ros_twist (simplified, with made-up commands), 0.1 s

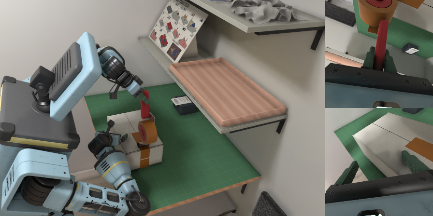R 385 123 957, 49 73 -47, 84 -54 3, 110. L 501 17 1208, 62 -10 -78, -4 99 -15, 22. Base. Camera 146 -892 1861, 35 74 -58, 92 -39 7

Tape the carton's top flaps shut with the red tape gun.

right_twist: {linear: {x: 0.000, y: 0.000, z: 0.000}, angular: {x: 0.00, y: 0.00, z: 0.00}}
right_gripper: {position: 0.110}
left_twist: {linear: {x: -0.005, y: 0.003, z: 0.000}, angular: {x: 0.00, y: 0.00, z: 0.00}}
left_gripper: {position: 0.000}
cmd_vel: {linear: {x: 0.000, y: 0.000}, angular: {z: 0.00}}
